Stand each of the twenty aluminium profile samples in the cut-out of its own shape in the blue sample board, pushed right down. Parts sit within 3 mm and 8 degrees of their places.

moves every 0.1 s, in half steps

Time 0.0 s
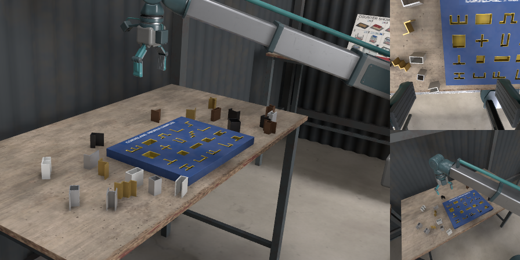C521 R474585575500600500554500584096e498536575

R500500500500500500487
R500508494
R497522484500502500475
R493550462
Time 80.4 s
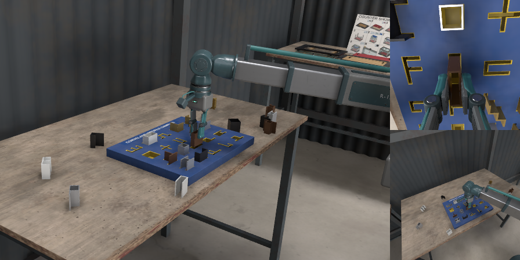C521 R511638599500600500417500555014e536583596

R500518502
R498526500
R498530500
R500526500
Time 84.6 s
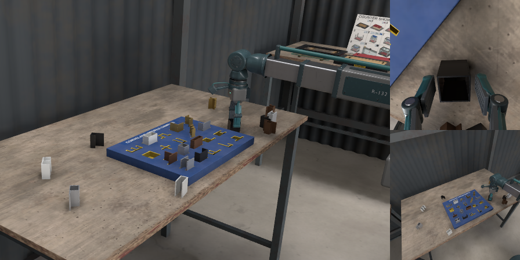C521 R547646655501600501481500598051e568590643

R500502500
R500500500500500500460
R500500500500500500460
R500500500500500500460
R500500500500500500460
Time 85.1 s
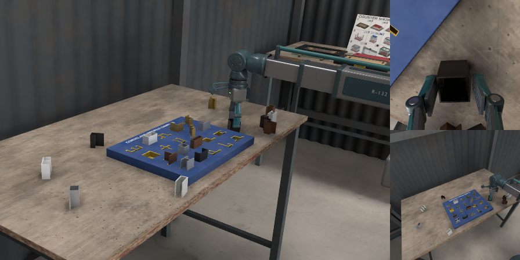C521 R547646655501600501481500598045e568590643

R500500500500500500460
hold
hold
hold
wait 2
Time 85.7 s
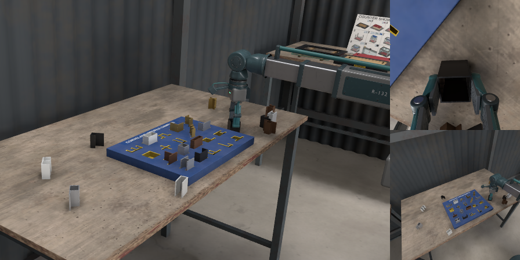C521 R547646655501600501481500598037e568590643

R498484498
R494464494500502500500
R477436475500506500500
R456418452500510500500
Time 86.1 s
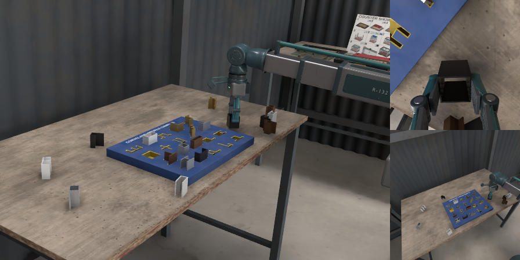C521 R544639652500600501483500599037e567586642

R427422421500518500500
R408440399500524500500
R396466384498530500500
R392482380498534500500
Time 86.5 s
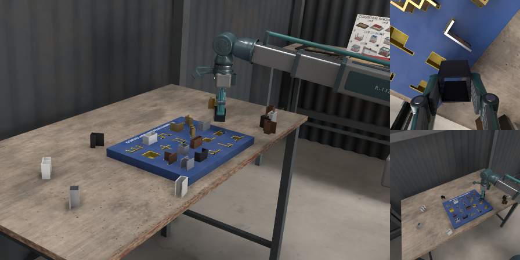C521 R529629635501600501498499600037e554576628

R389494378498538500500
R387498378500542500500
R387500376500544502500
R387500378500544502500
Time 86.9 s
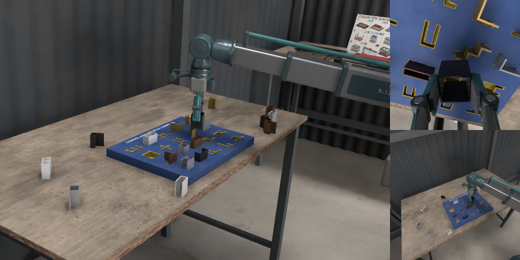C521 R509628613501600501523499597037e535575610

R389500378498542502500
R389502378498540500500
R389506378498536500500
R394514382500532500500
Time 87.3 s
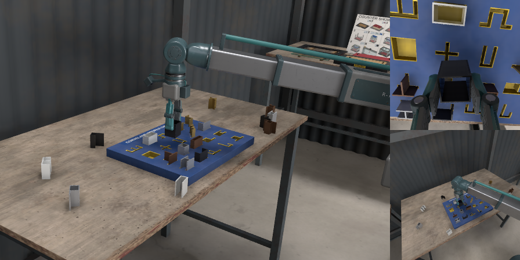C521 R489629591501600500546499589037e516575592

R406526397500524502500
R425538417500518502500
R452542448498512502500
R475538473
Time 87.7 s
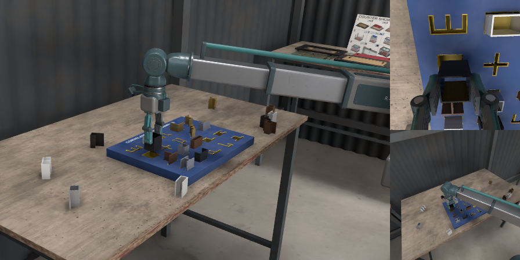C521 R477636577501600500555499583037e502580578

R492522490
R498510496
hold
hold
hold
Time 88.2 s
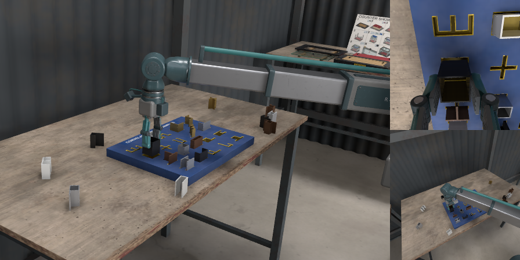C521 R476638577500600500555500583037e501582577

R500504502
R500510502
R500520502
R500528500
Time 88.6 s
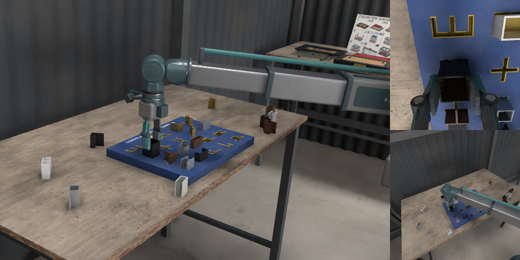C521 R476640577500600500555500583037e501584577

R502528500
R502524500
R500514500
hold
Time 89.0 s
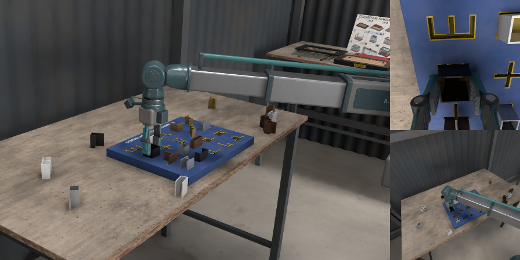C521 R477644577500600500555500583037e502588577

hold
R500502500500500500510
hold
hold
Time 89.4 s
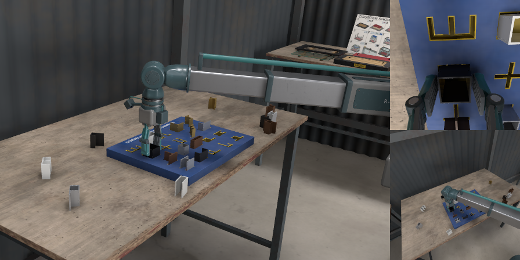C521 R477644577501600500555500583045e501588577

hold
R500500500
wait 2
R500482500
R502462498500498500500
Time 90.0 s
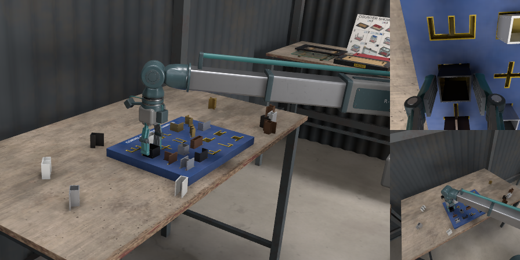C521 R477642577500600500555500583047e501587577

R509436484500488500500
R521422461500470500500
R536440433500440500500
R547468414500412500488
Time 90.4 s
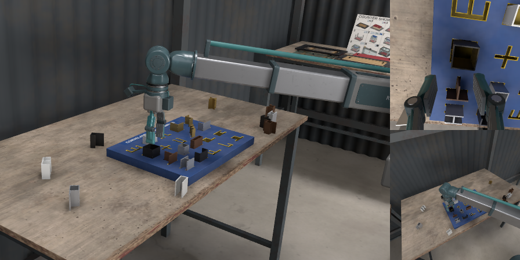C521 R481631569500600500534500594047e504577572

R551492408500394500500
R547500414500386500500
R543500418500382500500
R543500420500382500500
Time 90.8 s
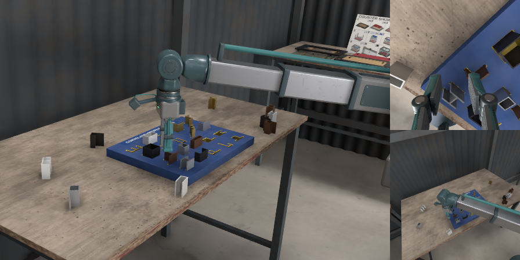C521 R489631554500600500466500594035e513576558

R545500418500382500500
R547500414500386500500
R547502414500398500500
R543506418500416500500
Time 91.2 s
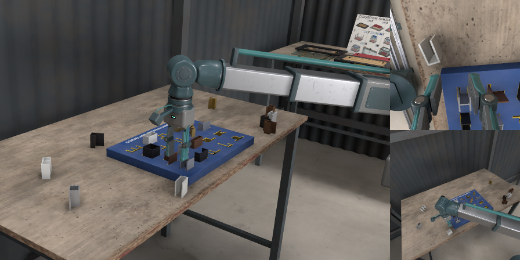C521 R496631541500600501419499559035e521576545

R534514437500444500500
R523520459500468498500
R511516480498486498500
hold
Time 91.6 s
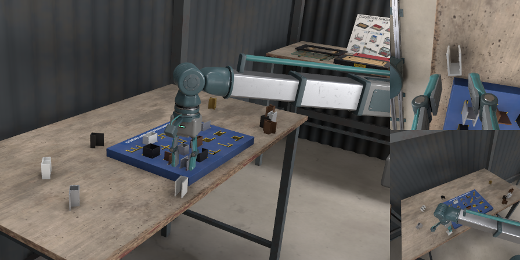C521 R501634532500600500406500535035e525579538

hold
hold
hold
R498512496
R496524492
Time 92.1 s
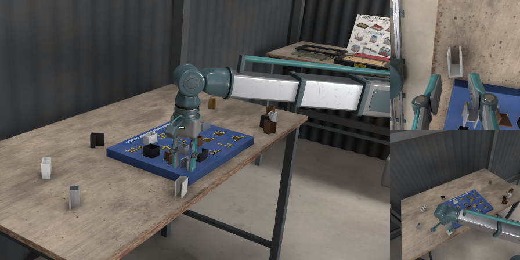C521 R501634532500600500406500535035e525579538

R494546490
R496560492
R498558496
R500544498500500502500
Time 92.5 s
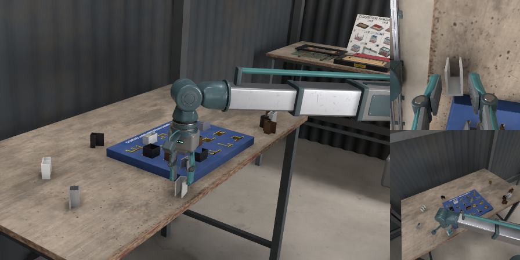C521 R501644530500600500406500535035e525587536

R500522500
R500510500
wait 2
R500500500500500500465
hold
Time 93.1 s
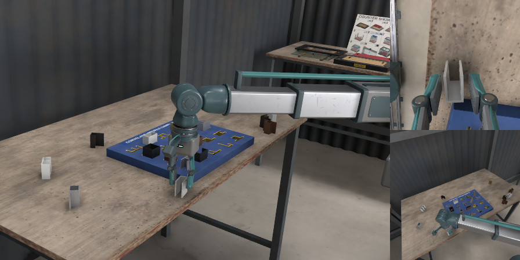C521 R501646530500600500406500535035e525590536

hold
hold
hold
hold
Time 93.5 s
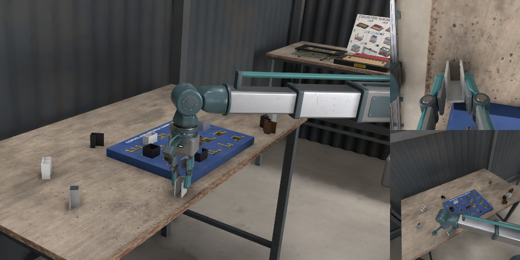C521 R501646530500600500406500535021e525590536

hold
hold
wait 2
R500486500
R500466502
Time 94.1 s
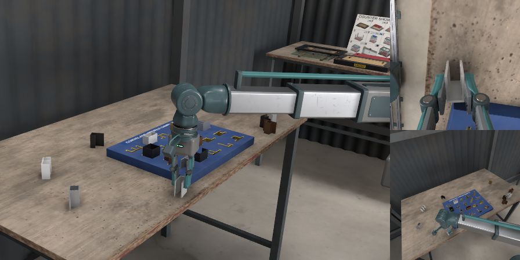C521 R501646530500600500406500535021e525590536

R500432510500504500500
R499410526500510500500
R498416566500530500500
R496442608500550500500
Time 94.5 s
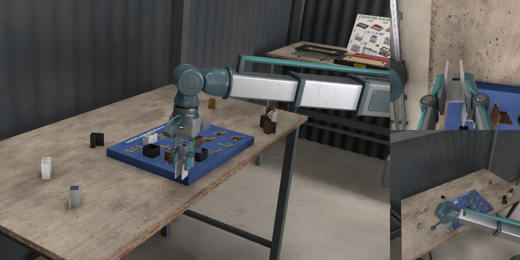C521 R500632535499600500409499541021e525578540

R497470632500570498500
R495486634500584500500
R497496624500594500500
R496500614500600500500
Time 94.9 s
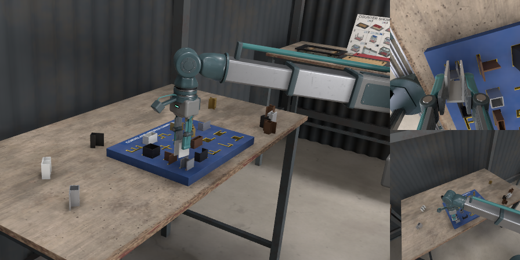C521 R499629558500600500438500579021e524575560

R496500606500604500500
R498500604502604500500
R498500612502602500500
R496502622502598500500
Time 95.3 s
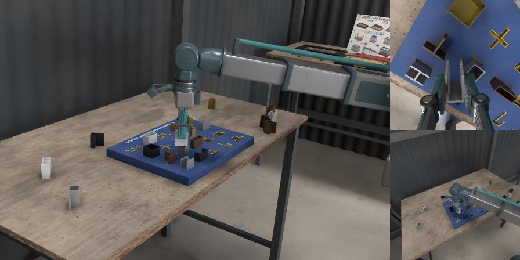C521 R499629577500600500496500600021e524575577

R495506632500588500500
R495514634500578500500
R496528620500562500500
R498538598500544500500
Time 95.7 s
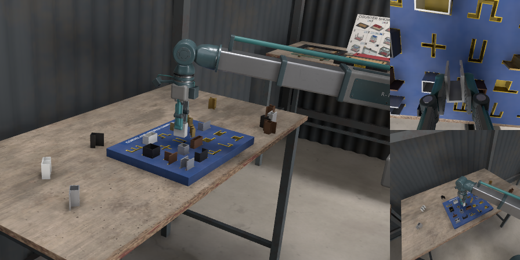C521 R498630597500600500541500591021e523577597

R498540562502526500500
R499534534502514500500
R500522512
hold
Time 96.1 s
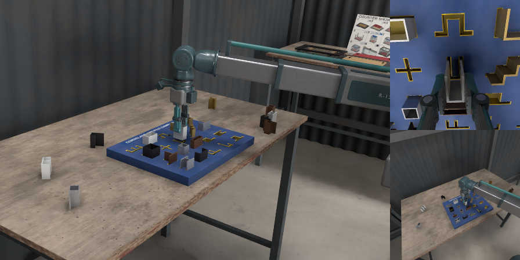C521 R498637608500600500555500583021e522582604

hold
R500500500
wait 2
R500504500
R500510500
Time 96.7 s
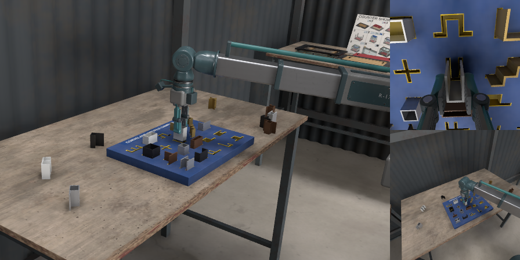C521 R498638608500600501555500583021e522583604

R500520500
R500528500
R500530500
R500526500
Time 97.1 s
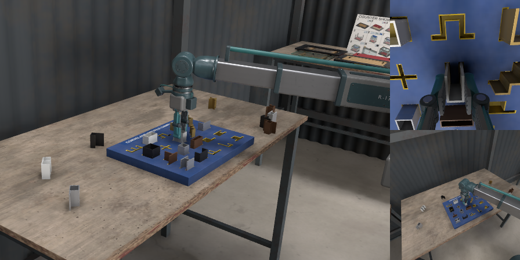C521 R498642608500600501555500583021e522586604

R500516500
hold
hold
R500502500498500500510
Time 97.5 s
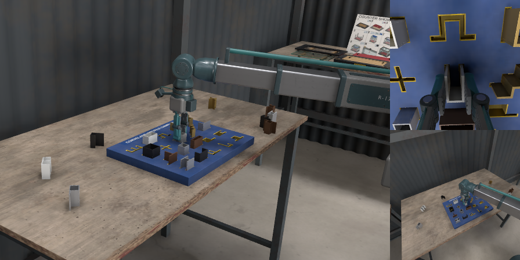C521 R498644608500600501555500583021e522588604

hold
hold
hold
hold
hold
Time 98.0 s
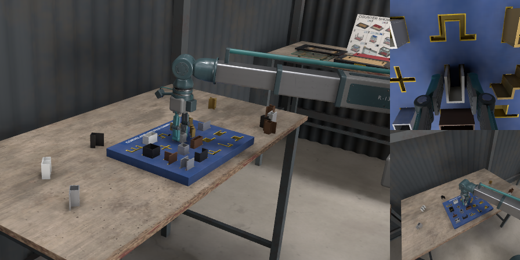C521 R498644608500600500555500583031e522588604

R500486500
R500466502
R500430502
R502404512
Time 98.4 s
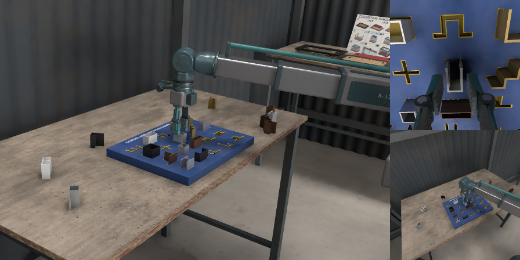C521 R498636609500600500555500583031e522583605

R514412552500504500500
R528440599500508500485
R537474635500512500500
R541492649500514498500
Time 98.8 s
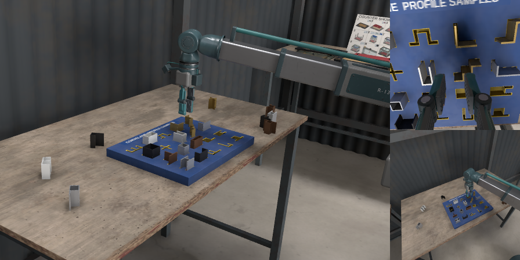C521 R502626626500600500560501580019e526573617

R544498651502516498500
R544500653502518500500
R544500653502518500500
R542500653500520500500
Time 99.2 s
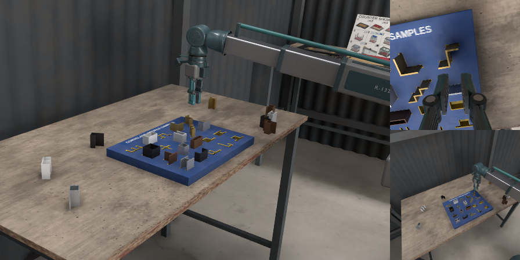C521 R510626653500600500568500574016e532572640

R542500653500520500500
R542500653500520500500
R544500651502520500500
R544500651502518500500
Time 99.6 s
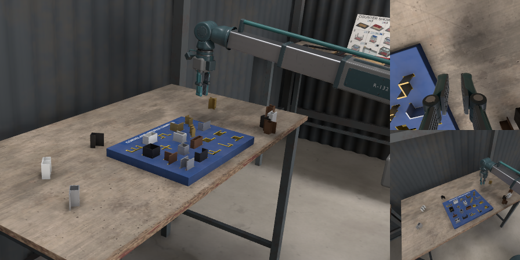C521 R517626680500600500576500565016e538572664

R544500651502518500500
R544500653500518500500
R542502651500516500500
R539508645500514500500
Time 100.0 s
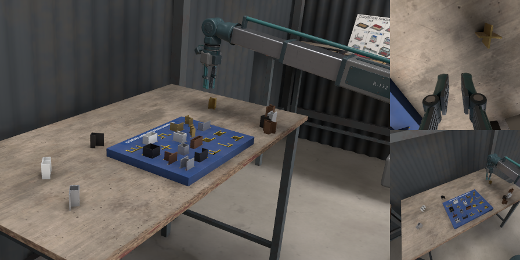C521 R524626706500600499583501556016e543572689

R535520623502510500500
R528532597502508498500
R518536559
R507534528
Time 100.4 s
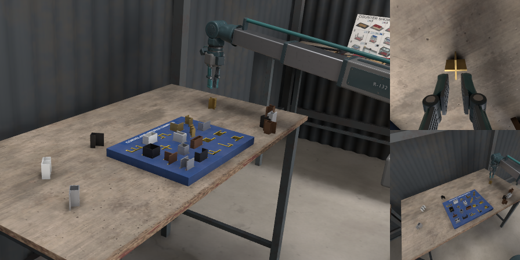C521 R528631722500600500585500553016e547576705

R502522508
hold
hold
hold
R496510504500502502500
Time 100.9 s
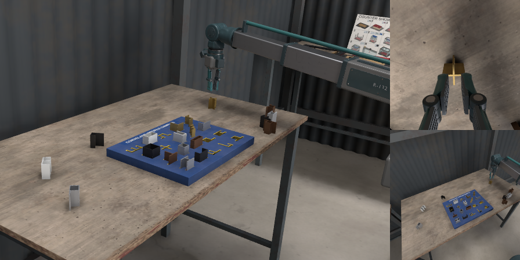C521 R529633723500600500585500553016e547579706

R492524508500504502500
R492546508
R494562504
R498560500
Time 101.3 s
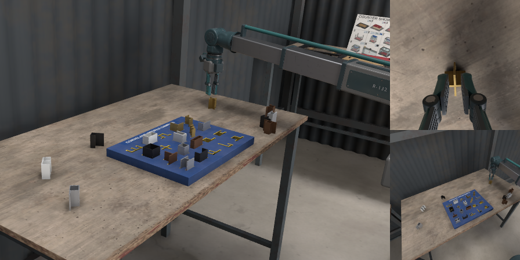C521 R528638724500600500586500551016e546585707

R500546500
R500524500
R500512500
hold
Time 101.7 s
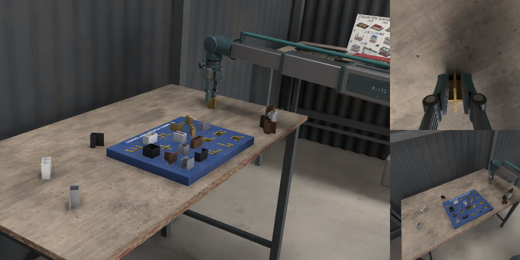C521 R527646724500600500586500551016e546590707

hold
R500500500500500500484
hold
hold
hold
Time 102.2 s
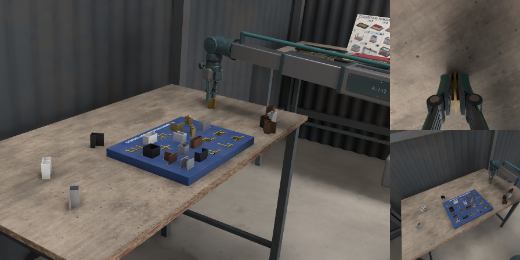C521 R527646724500600500586500551004e546590707

hold
hold
hold
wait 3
R500484498
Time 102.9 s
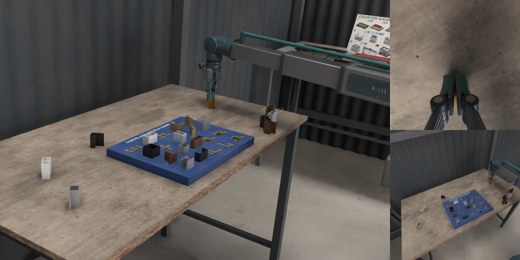C521 R527646724500600500586500551002e546590707

R498466492
R491438472500498500500
R480422445500496500500
R467422409500492500500
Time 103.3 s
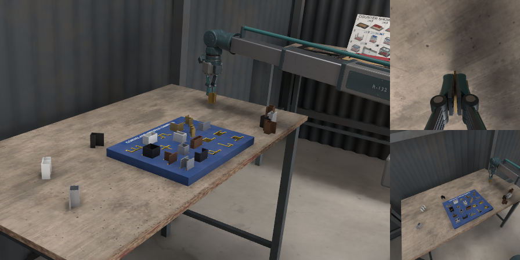C521 R526637720499600500585500552002e545582703

R460438381500490498500
R453462362500488500500
R451480354500486500500
R449492352500486500500
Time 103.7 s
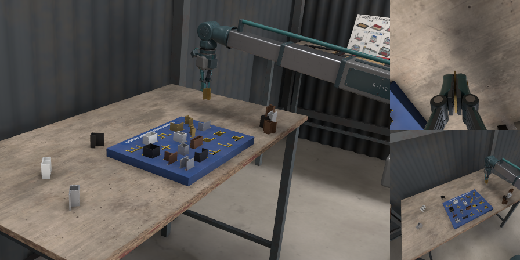C521 R518629697500600501582500558002e539575683

R446496350500484500500
R446500350498484500500
R448500350498482500500
R449500352498482500500
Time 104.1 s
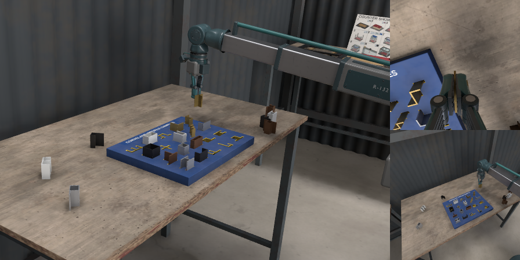C521 R509629671500600501576500566002e531575659

R448500350500482500500
R448500350500482500500
R448500350500484500500
R449500352498484500500
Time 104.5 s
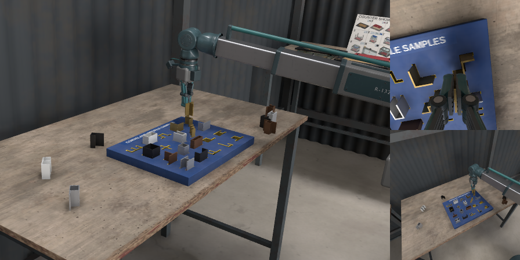C521 R500629644500600501568499573002e524575635

R449500352498484500500
R449500352498484500500
R448500350500486500500
R449500352500486500500
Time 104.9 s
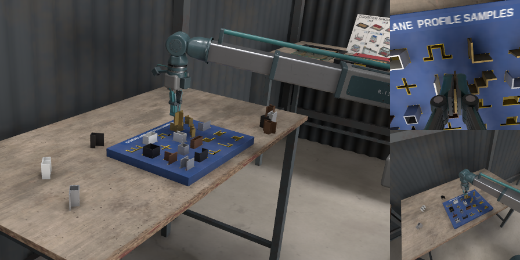C521 R492629621500600501562499579002e516575612

R453504360500488500500
R462524389498492500500
R475544425498494502500
R487550462
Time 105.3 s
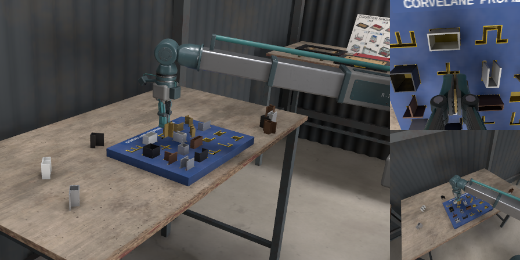C521 R484632596500600501556499583002e509578594

R495542486
R500524498
hold
R500504500
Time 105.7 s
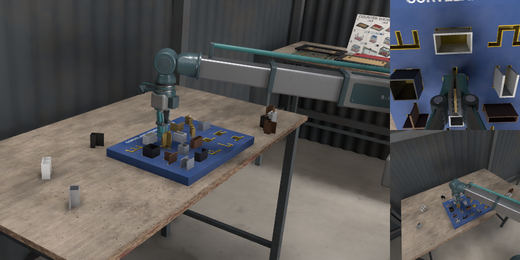C521 R484638595499600500555500583002e509582592

hold
hold
R500504500500500498500
R500510500
R500520500
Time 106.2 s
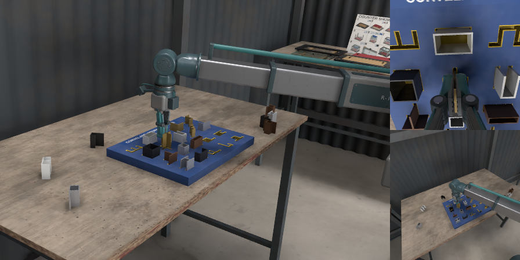C521 R484638595500600500555500583002e509583592

R500528500
R500530500
R500524500
R500514500
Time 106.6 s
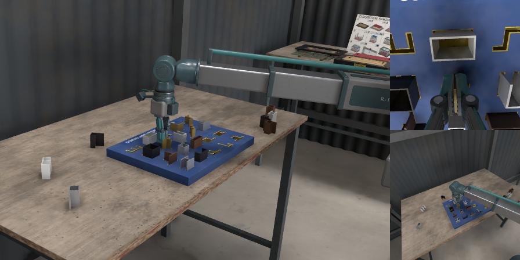C521 R484643595500600500555500583002e508587592

hold
R500502500
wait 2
R500502500500500500510
R500502500500500500508
hold
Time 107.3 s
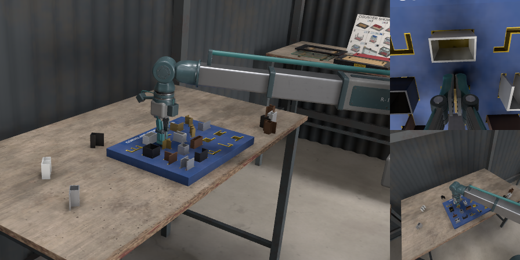C521 R484644595500600500555500583002e509588592

hold
hold
hold
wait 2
R500486500
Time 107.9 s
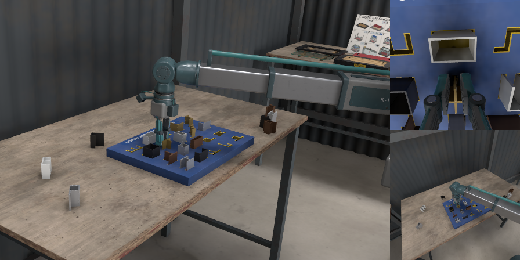C521 R484644595500600500555500583014e509588592

R500466502
R500428502
R508402508500502500500
R541410535500514500500
